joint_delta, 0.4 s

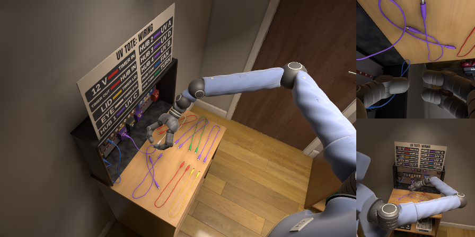R joints 82 44 -96 98 -38 25 -32, 779 -17 143, -8 78 -62, -100 -6 5, 19, tips 0 -22 158, 15 20 160, -15 20 160. Torso joints 782. Base. Camera 311 341 1132, 41 -45 -79, -68 -73 7

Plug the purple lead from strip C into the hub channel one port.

R551431515488317490838501t500499500i500500500m500501500 B500500500
